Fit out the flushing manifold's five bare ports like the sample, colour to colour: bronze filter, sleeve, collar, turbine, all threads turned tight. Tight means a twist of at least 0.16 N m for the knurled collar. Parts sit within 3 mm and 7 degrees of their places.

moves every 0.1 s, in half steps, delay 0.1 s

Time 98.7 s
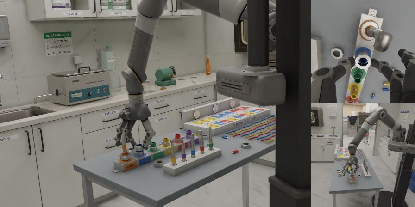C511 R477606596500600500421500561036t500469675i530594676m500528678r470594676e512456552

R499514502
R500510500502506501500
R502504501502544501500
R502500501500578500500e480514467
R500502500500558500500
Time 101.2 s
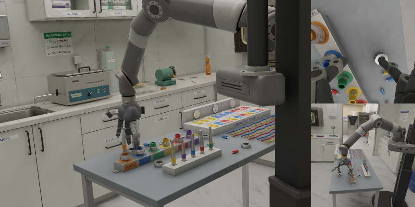C511 R472610617500600500466500594079t500450676i530625657m500552678r470624658e507471556

R545500480t500498501
R534500465t500497500
R521502452t500495500
R500502447t500494500
R482500449t500493500r500502498
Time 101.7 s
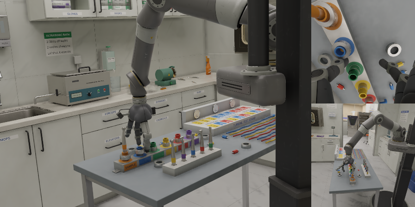C511 R480610608500600500464500593079t500449676i530625657m500552678r470623658e509464554

R462500457
R451500472t500498500
R450500492t500501500
R454498511t500503500
R464500529t500504500
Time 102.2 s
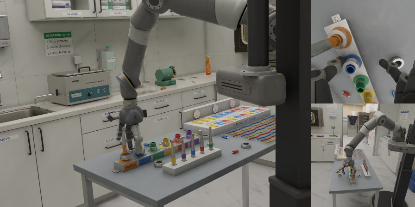C511 R468610603500600500464500593087t500441676i530625657m500552678r470623659e506468548

R474500542t500505500
R493500549t500506500
R511500551t500507500
R530500545t500506500
R548502532e511492521
